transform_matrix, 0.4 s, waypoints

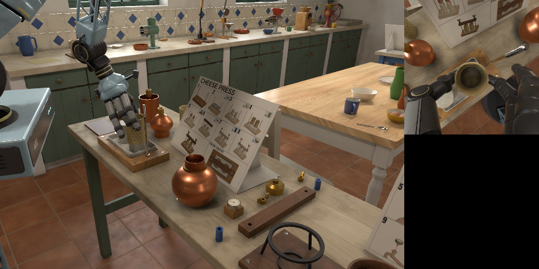R 402 377 153, 42 -12 -90, -26 -97 1, 63, tips 0 -45 176, 30 95 176, 0 42 178, -30 99 175. Camera 336 -713 580, 26 87 -42, 96 -28 0
matrix: 0.868 -0.258 0.424 0.402 -0.228 -0.966 -0.120 0.377 0.441 0.007 -0.898 0.153; gripper: 0.063; thumb: 0.000 -0.045 0.176; index: 0.030 0.095 0.176; middle: 0.000 0.042 0.178; ring: -0.030 0.099 0.175

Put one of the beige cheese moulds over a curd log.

matrix: 0.868 -0.257 0.425 0.401 -0.228 -0.967 -0.118 0.378 0.441 0.005 -0.897 0.116; gripper: 0.048; thumb: 0.000 -0.033 0.174; index: 0.030 0.096 0.176; middle: 0.000 0.023 0.174
